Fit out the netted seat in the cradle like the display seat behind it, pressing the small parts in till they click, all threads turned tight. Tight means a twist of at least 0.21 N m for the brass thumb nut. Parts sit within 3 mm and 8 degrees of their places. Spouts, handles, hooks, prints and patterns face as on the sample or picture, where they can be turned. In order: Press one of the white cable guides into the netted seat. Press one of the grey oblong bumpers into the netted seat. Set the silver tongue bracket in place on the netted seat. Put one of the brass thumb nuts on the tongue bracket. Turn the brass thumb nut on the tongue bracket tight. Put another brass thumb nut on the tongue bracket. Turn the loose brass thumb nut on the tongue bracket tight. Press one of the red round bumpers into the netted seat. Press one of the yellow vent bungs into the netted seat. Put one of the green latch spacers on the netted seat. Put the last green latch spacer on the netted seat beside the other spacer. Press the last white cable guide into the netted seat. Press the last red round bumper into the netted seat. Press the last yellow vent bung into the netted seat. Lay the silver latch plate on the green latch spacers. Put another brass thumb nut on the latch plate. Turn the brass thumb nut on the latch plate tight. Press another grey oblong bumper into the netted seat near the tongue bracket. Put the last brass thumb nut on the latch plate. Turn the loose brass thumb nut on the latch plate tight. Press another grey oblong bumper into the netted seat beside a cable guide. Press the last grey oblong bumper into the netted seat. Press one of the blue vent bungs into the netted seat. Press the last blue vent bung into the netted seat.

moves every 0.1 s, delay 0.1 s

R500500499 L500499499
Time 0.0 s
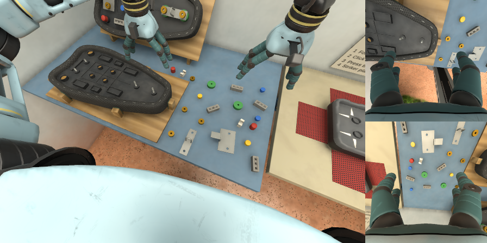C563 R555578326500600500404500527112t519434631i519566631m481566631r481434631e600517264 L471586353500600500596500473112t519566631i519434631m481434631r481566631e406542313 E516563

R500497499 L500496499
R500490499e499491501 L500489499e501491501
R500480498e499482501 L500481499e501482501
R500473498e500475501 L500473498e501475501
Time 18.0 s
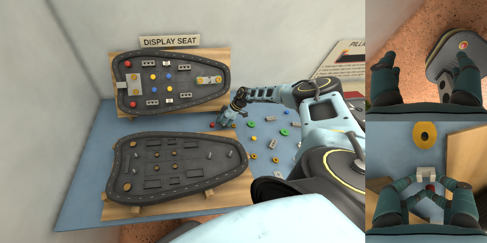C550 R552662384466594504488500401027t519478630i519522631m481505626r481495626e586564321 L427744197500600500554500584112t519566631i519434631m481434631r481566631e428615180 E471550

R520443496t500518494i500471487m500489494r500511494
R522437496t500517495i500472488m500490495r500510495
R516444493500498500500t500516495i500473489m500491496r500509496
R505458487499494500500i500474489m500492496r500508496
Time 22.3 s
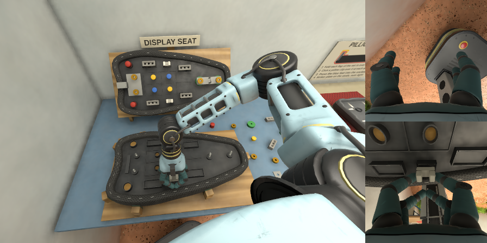C550 R491639296503594466600500509028t519477631i519522631m481506626r481494626e556556333 L427745197500600500554500584112t519566631i519434631m481434631r481566631e428615180 E471550

R502505499
R501506499
R501506499
R501506499
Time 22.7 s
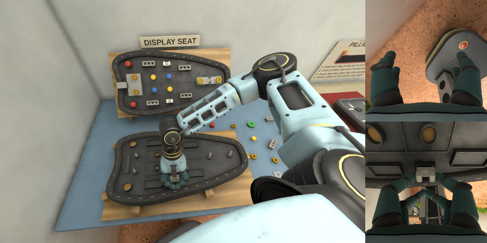C550 R492641296503594466600500510028t519477631i519522631m481506626r481494626e556557333 L427745197500600500554500584112t519566631i519434631m481434631r481566631e428615180 E471550

R501505499
hold
hold
hold
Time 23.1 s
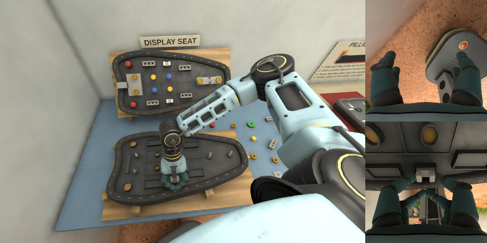C550 R492643296503594466600500510028t519477631i519521631m481506626r481494626e556557333 L427745197500600500554500584112t519566631i519434631m481434631r481566631e428615181 E471550

R501502499t500522492i500466483m500484491r500516491
R501503499t500530486i500456472m500474481r500526481
R501506499i500456471r500526480
R501508498t500530486m500474481r500526481
R502510498i500456472
R502512498
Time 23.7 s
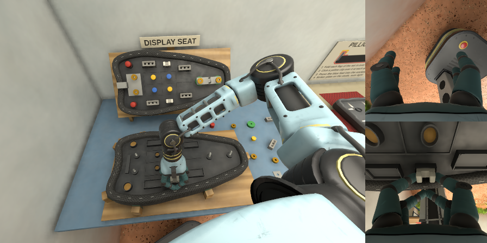C550 R491643296503594467600500510027t518478630i519521630m481505626r481495626e556558334 L427745197500600500554500584112t519566631i519434631m481434631r481566631e428615181 E471550

R502513498
R502513498
Rt500531485m500473480r500526480
R502512498t500532484i500454470m500472479r500528479
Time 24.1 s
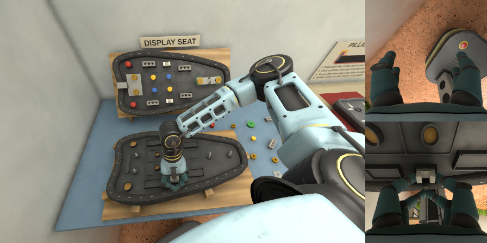C550 R491644296503595468600500510027t518478630i519521630m481505626r481495626e555558334 L427745198500600500554500584112t519566631i519434631m481434631r481566631e428616182 E471550

R502512498498499500500t501533483i500453468m500471477r500529477
Ri500452467m500470476r500530476
Rt501534482i500452466m500470475r500530475
Rt500534482m500469474r500531474
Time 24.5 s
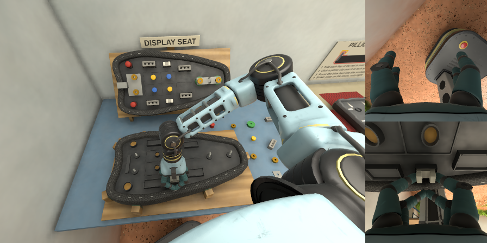C550 R491644296503595468599501511026t519479629i519521630m481505626r481495626e555558334 L427745198500600500554500584112t519566631i519434631m481434631r481566631e428615182 E471550

R502510499i500451465
R502506499
R502503500t500519493i500471487m500482489r500518489
R502500500t501500500i500501500m500501500r500500499
R502498501t500498500i500502500m500502500r500498500
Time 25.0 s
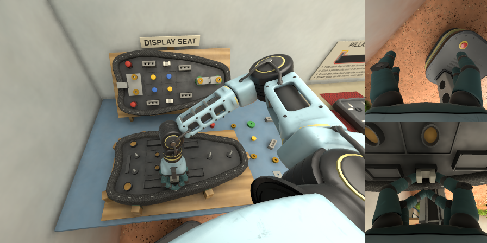C550 R492643296503595467599500511028t518477630i519522630m481506626r481494626e556558333 L427745197500600500554500584112t519566631i519434631m481434631r481566631e428615181 E471550

Rt500497500i500504500m500504500r500496500
Rt500494500i500506500m500513502r500487502
Rt500493501i500507501m500516504r500484504
Ri500503501m500516504r500484504
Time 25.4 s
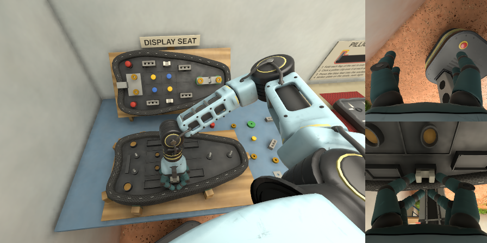C550 R492643296503594466599501511038t518472630i519527630m481513627r481487627e556558333 L427745197500600500554500584112t519566631i519434631m481434631r481566631e428615180 E471550

Rt500500501m500511503r500489503
R500496499m500507501r500493501
R500489499e501491501
R505479503500501500500t500502500i500496500m500497500r500503500
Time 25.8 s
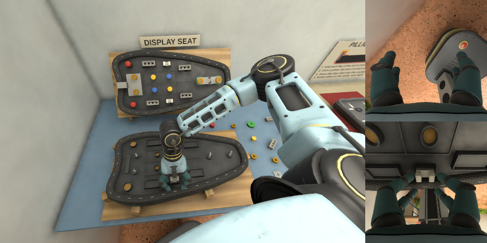C550 R492642296503594466599501511042t518471631i519529631m481527631r481473631e556557333 L427745197500600500554500584112t519566631i519434631m481434631r481566631e428615180 E471550

R512471510501502500500t500510498i500484496m500484496r500516496
R524471523502505500500t500505499i500493499m500493499r500506499
R538478537503508500500t500500501i500502501m500504501r500496501
R550486548505511500500t500496501
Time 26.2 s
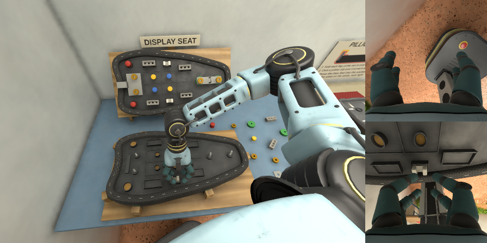C550 R498633302501595468600501506028t518476630i519520630m481519630r481480629e568551331 L427744197500600500554500584112t519566631i519434631m481434631r481566631e429615180 E471550

R557492554506513500500i500506501
R562495555506514499500t500499500
R565498554506514498500
R568502551506514498500
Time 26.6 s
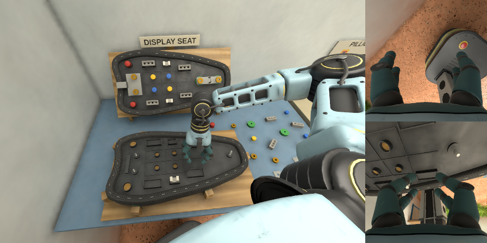C550 R514631318497596473600501493037t518473631i519526631m481526631r481474631e584552323 L427744197500600500554500584112t519566631i519434631m481434631r481566631e428615180 E471550

R570505547506514498500
R573507544506514498500
R575508540506514497500
R578509535507514497500
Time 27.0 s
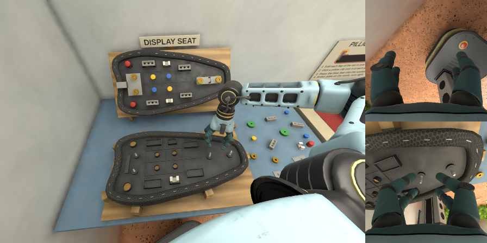C550 R536632334494598480597502477037t518473631i519526631m481526631r481474631e601555309 L427744197500600500554500584112t519566631i519434631m481434631r481566631e428615180 E471550

R579510531507514496500
R581511525506514496500
R583513521506514496500e517510461
R583516517506514496500
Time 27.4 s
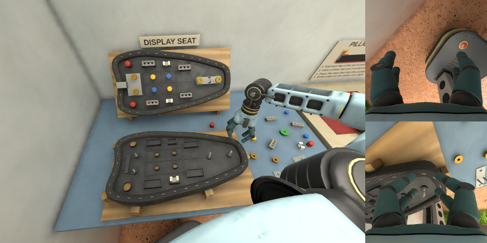C550 R561635344493599487592501462037t518473631i519526631m481526631r481474631e609558295 L427744197500600500554500584112t519566631i519434631m481434631r481566631e428615180 E471550

R583519513506514496500
R583520510506514495500
R584521508506514495500e506504478
R580520507505514495500e504504484
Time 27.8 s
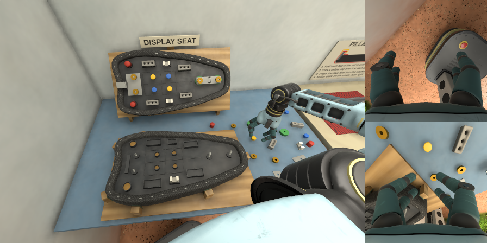C550 R591642349496600495584501446037t518473631i519526631m481526631r481474631e613561283 L427744197500600500554500584112t519566631i519434631m481434631r481566631e428615180 E471550

R574519506505513496500e502504491
R559521505504510496500e500502499
R540526504
R522527502502503497500
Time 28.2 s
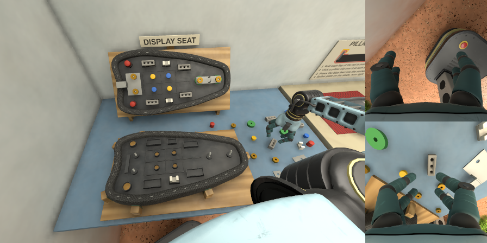C550 R610648351498600499578501437037t518473631i519526631m481526631r481474631e614562281 L427744197500600500554500584112t519566631i519434631m481434631r481566631e427615179 E471550

R510522501501502498500
R504515500e497495510
hold
hold
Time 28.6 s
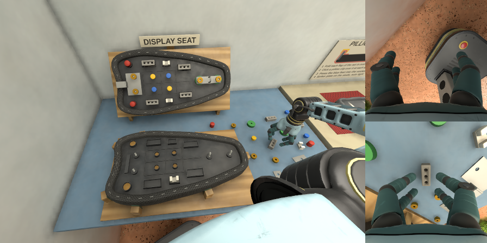C550 R614655351499600500576500435037t518473631i519526631m481526631r481474631e613561285 L427744197500600500554500584112t519566631i519434631m481434631r481566631e428615179 E471550

hold
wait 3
R498499500
R497499500
hold
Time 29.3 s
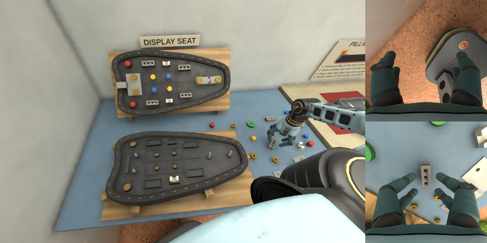C550 R614656352500600500576500435037t518473631i519526631m481526631r481474631e613561286 L427744197500600500554500584112t519566631i519434631m481434631r481566631e428615180 E471550

hold
hold
hold
R499503500500499500500
R499507500
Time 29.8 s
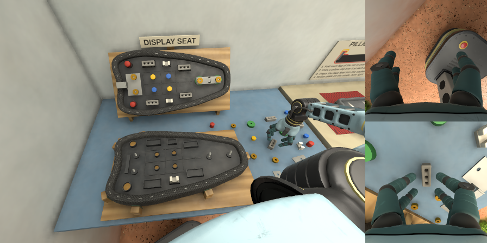C550 R614656352500600500576500435037t518473631i519526631m481526631r481474631e612561286 L427744197500600500554500584112t519566631i519434631m481434631r481566631e428615180 E471550

R499513500e496496512
R499517499500499500500e495494515
R499518500e493495518
R499518500
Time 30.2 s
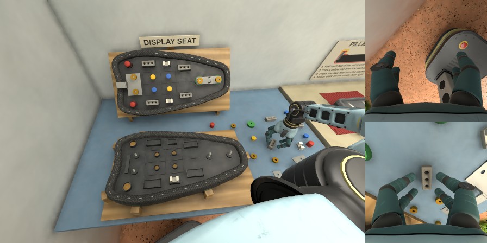C550 R614661352499600500577500436037t518473631i519526631m481526631r481474631e611559291 L427744197500600500554500584112t519566631i519434631m481434631r481566631e428615180 E471550

R499515499
R500511499t500506500i500494500m500494500r500506500
R500506499t500512500i500488500m500488500r500512500
Rt500512500i500488500
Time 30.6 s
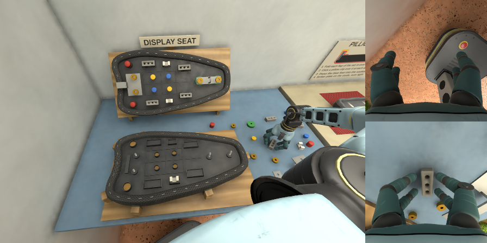C550 R614665352499600500577500436031t518476631i519524631m481524631r481476631e609560294 L427744197500600500554500584112t519566631i519434631m481434631r481566631e428615180 E471550

Rt500510497i500484495m500484495r500516495
Rt500521489i500467481m500467481r500533481
Rt500532478i500453461m500453461r500546462
Rt500533477i500453459m500453458r500547459
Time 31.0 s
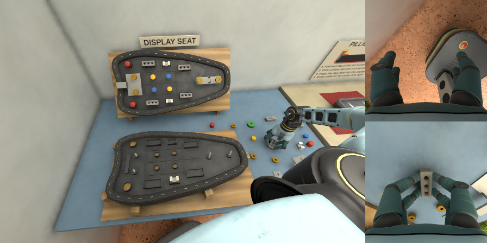C550 R614666352499600500577500436016t518485629i519516630m481516630r481484630e609560295 L427744197500600500554500584112t519566631i519434631m481434631r481566631e428615180 E471550

Ri500453458m500452457r500547459
Rr500546459
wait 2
R499492499
R497483499e505494490
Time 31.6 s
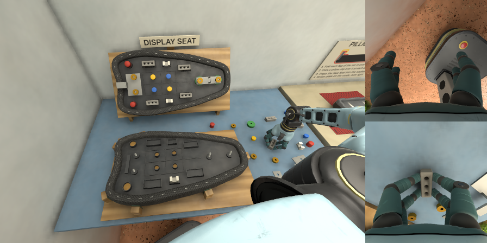C550 R614665352499600500577500436015t518485629i519516630m481516630r481485630e609560294 L427744197500600500554500584112t519566631i519434631m481434631r481566631e428615180 E471550

R489470499500496500500e508492482 Le500500499
R478460498500491500500
R459457497500481499500
R442458496500472499500
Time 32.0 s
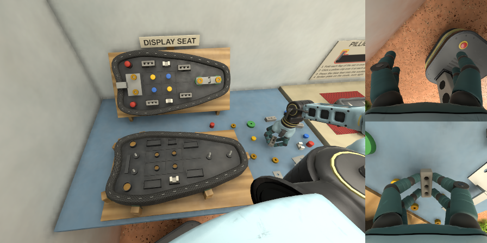C550 R607655351499600500582500443015t518485629i519516630m481516630r481485630e612557288 L426744197500600500554500584112t519566631i519434631m481434631r481566631e428615180 E471550

R430462495500466500500
R425465495500463500500
R422468495500462500500
R421470494500462500500
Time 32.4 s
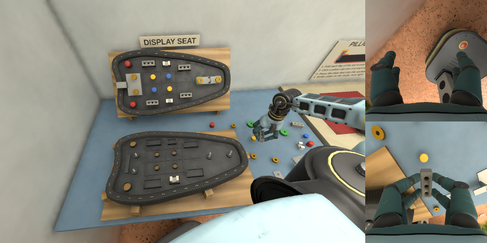C550 R585643350501600501598500479015t518485629i519516630m481516630r481485630e613555287 L427744197500600500554500584112t519566631i519434631m481434631r481566631e428615180 E471550

R419475494499462501500
R417480494499462501500
R416487493499462501500t500532480i500453457m500452456
R416492493500462501500
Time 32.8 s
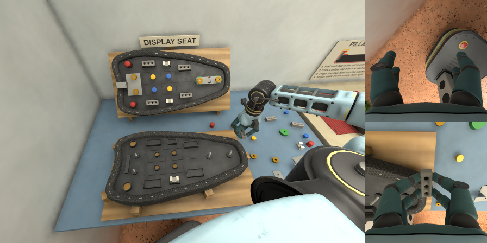C550 R558636349500600500598500522015t518485629i519516630m481516630r481485630e608556297 L427744197500600500554500584112t519566631i519434631m481434631r481566631e428615180 E471550

R416495493500462501500
R416497493500463501500e459506552
R416497493500463501500e451503552
R416497494500463500500
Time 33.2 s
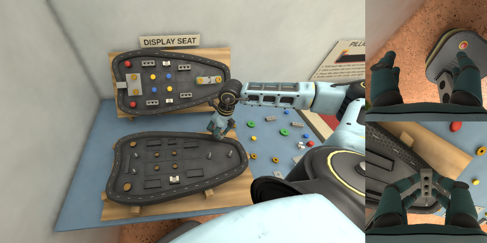C550 R531635347500600500580500560015t518485629i519516630m481516630r481485630e596558314 L427744197500600500554500584112t519566631i519434631m481434631r481566631e428615180 E471550

R416497494500462500500
R416497493500462501500
R416497493500462501500
R417497493500463501500
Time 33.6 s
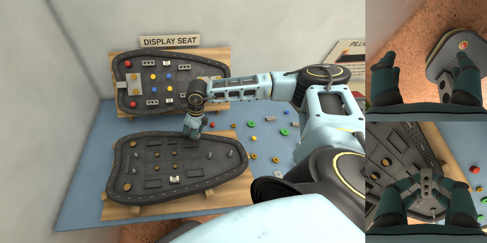C550 R507634345501600500552500585015t518485629i519516630m481516630r481485630e581558325 L427744197500600500554500584112t519566631i519434631m481434631r481566631e428615179 E471550

R417497493500463501500
R418497493500463501500
R425498494500466501500
R436500494500471502500
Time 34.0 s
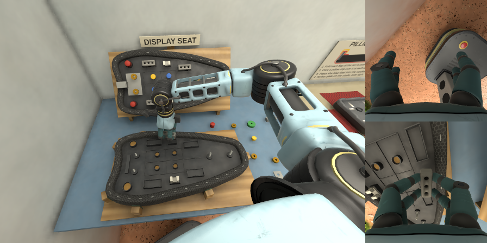C550 R478633343501600499508501600015t518485629i519516630m481516630r481485630e551561333 L427744197500600500554500584112t519566631i519434631m481434631r481566631e428615179 E471550

R455509496501481502500
R474518497501489502500
R489521499
R497517500e493506498
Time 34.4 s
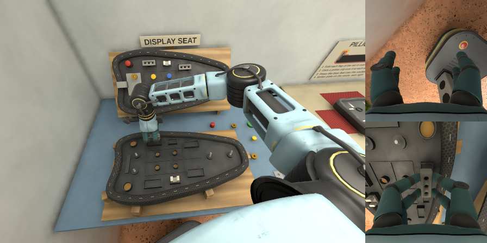C550 R466637342500600500491500600015t518485629i519516630m481516630r481485630e539563332 L427744197500600500554500584112t519566631i519434631m481434631r481566631e429615179 E471550

R500511500e497503499
R501506500e497499500
Re500501500
hold
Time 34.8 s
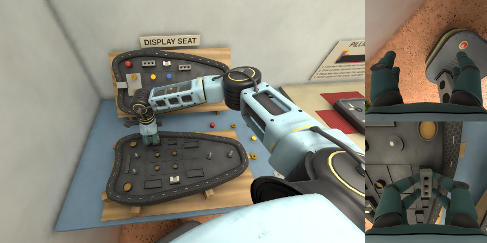C550 R465641342500600500490500600015t518485629i519516630m481516630r481485630e538564332 L427745197500600500554500584112t519566631i519434631m481434631r481566631e429615180 E471550

hold
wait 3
R502499500
R503499499
hold
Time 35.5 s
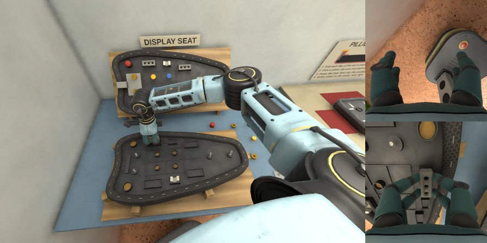C550 R466641343500600500490500600016t518484629i519516630m481516630r481484630e539564332 L427744197500600500554500584112t519566631i519434631m481434631r481566631e429615180 E471550

Rt500532481i500452456m500452455r500547458
R501500500
hold
hold
hold
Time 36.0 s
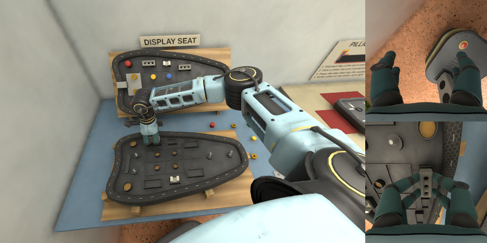C550 R466641343500600500490500600016t518484629i519516630m481516630r481484630e539564332 L427744197500600500554500584112t519566631i519434631m481434631r481566631e429615180 E471550

R502500500
R502501500
R502503500
R502504500
R501505499
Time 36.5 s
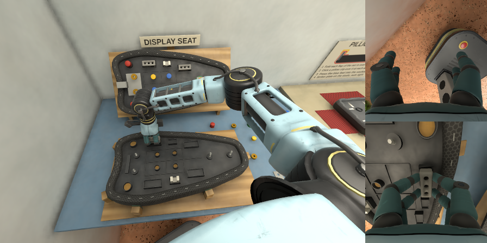C550 R466642343500600500490500600016t518484629i519516630m481516630r481484630e539565332 L427744197500600500554500584112t519566631i519434631m481434631r481566631e428615180 E471550

R501505499501500500500
R501505499
R501505500
hold
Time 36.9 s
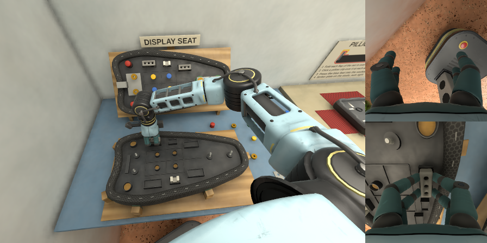C550 R466644343500600501490499600016t518484629i519516630m481516630r481484630e539566332 L427744197500600500554500584112t519566631i519434631m481434631r481566631e429615180 E471550

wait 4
R501502499
R501503499
R501505499
R501508499
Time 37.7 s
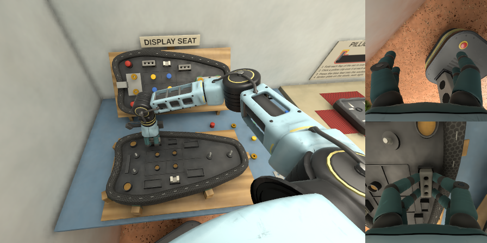C550 R466644343500600501490499600016t518484629i519516630m481516630r481484630e538566332 L427744197500600500554500584112t519566631i519434631m481434631r481566631e428615180 E471550

R501510499
R501512499
R501512500t500533478i500453458m500452457
R501513500
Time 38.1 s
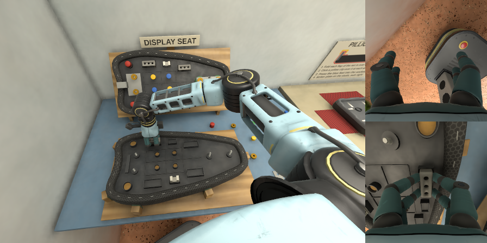C550 R466645344500600502491498600016t518484629i519516630m481516630r481485630e538566333 L427745198500600500554500584112t519566631i519434631m481434631r481566631e428615181 E471550

hold
hold
R501509500
R501505500t500531480i500454461m500453460r500545462
R501501500t500527485i500459470m500458469r500540471
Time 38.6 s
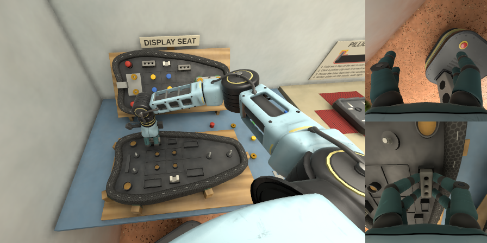C550 R466644344500600502491498600016t518484629i519516630m481516630r481485629e538566333 L427745198500600500554500584112t519566631i519434631m481434631r481566631e428615181 E471550

R501498500t500519491i500469482m500468482r500530483
Rt500507498i500489496m500488496r500511496
Rt500499500i500501500m500501500r500499500
R501498499t500498500i500503500m500503500r500498500
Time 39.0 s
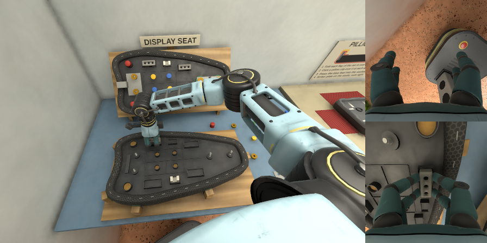C550 R466644343500600501490499600018t518483630i519517630m481517631r481483630e539566332 L427744197500600500554500584112t519566631i519434631m481434631r481566631e428615180 E471550

Rt500498500i500503500m500503500r500498500
hold
Rm500501500
Ri500502500m500502500
R501498500t500498500i500502500m500503500r500498500
R501492500t500497501i500503500r500497500
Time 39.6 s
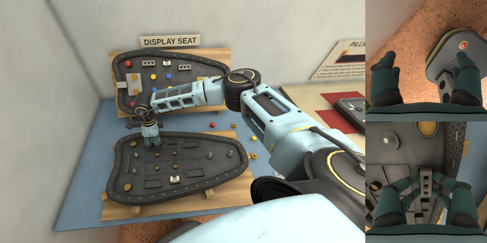C550 R466644343500600501490499600025t518480630i519521631m481521631r481480630e539566332 L427744197500600500554500584112t519566631i519434631m481434631r481566631e428615180 E471550

R503485499500501500500t500492501i500507500m500506500r500492500
R512478498500505500500m500506500r500493501
R525475496500510500500
R545480494500521500500
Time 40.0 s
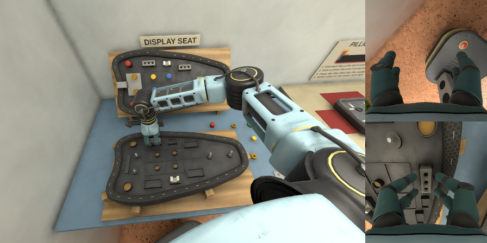C550 R468639343500600501493499600038t518473631i519527631m481527631r481474631e543563333 L427744197500600500554500584112t519566631i519434631m481434631r481566631e429615180 E471550

R563488491499530500500
R575494489499538500500r500499500
R582496487499541500500
R584497487499543499500
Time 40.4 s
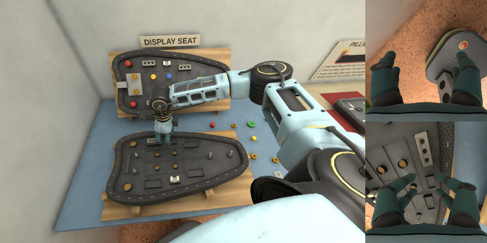C550 R484635341499600501520499598040t518472631i519528631m481528631r481472631e559561332 L427744197500600500554500584112t519566631i519434631m481434631r481566631e429615180 E471550

R585497487499544499500
R585498486499544499500
R585498486499544499500
R585498486499544499500
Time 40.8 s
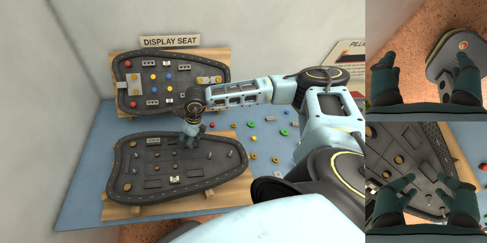C550 R514634336499600501568500573040t518472631i519528631m481528631r481472631e590559319 L427744197500600500554500584112t519566631i519434631m481434631r481566631e428615180 E471550

R585497486499544499500
R585498486499544499500
R585498486499544499500e545491421
R585501487499544499500e536493419 Le499501498
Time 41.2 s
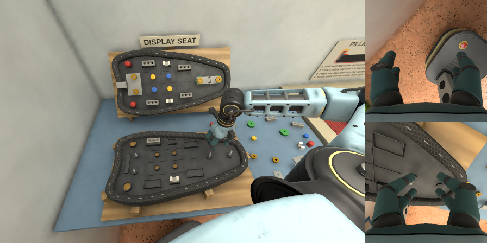C550 R542633332499600500595501532040t518472631i519528631m481528631r481472631e609556296 L427744197500600500554500584112t519566631i519434631m481434631r481566631e428615180 E471550

R584504487500544499500e527494421
R584508487500544499500e517494426
R584512487499544499500e510494433
R583515487499544499500e504494444
